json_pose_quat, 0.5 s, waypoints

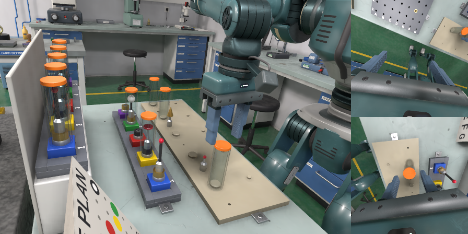R 482 2 989, 0 0 -100, 100 -2 0, 54. L 370 250 1159, 0 0 -100, 0 -100 0, 110. Base. Camera 794 304 1213, -49 -76 -42, -86 51 8
{"right": {"position": [0.482, 0.002, 0.989], "rotation": [0.001, 0.713, 0.701, -0.002], "gripper": 0.054}, "left": {"position": [0.370, 0.250, 1.159], "rotation": [0.000, -1.000, 0.000, 0.000], "gripper": 0.110}, "base": [0.000, 0.000, 0.000]}

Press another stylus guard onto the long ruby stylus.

{"right": {"position": [0.481, 0.002, 0.952], "rotation": [-0.001, 0.713, 0.701, -0.004]}, "left": {"position": [0.370, 0.251, 1.159]}}
